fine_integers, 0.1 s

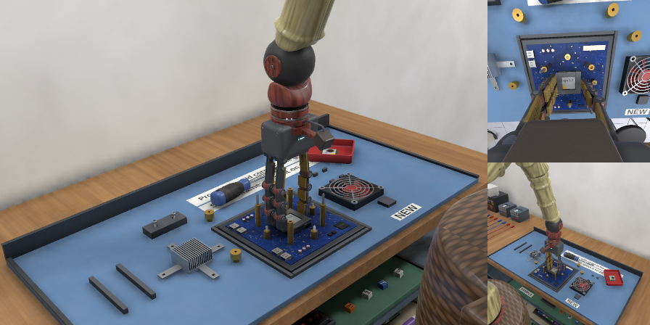R 473 131 53, 1 0 -100, 22 -98 0, 53. Camera -304 622 596, 80 -41 -43, -48 -88 -4
47271,13121,5289,-31209,-3463,-97,5273

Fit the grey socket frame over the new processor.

47292,13076,5037,-31214,-3467,-88,3424
